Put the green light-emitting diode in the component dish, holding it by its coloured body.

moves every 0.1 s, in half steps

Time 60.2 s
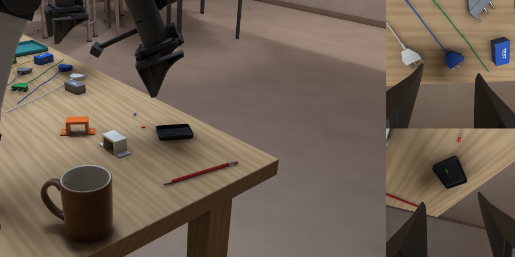C526 R483594485536593502495500600075 L400596584499600499447500585075

done
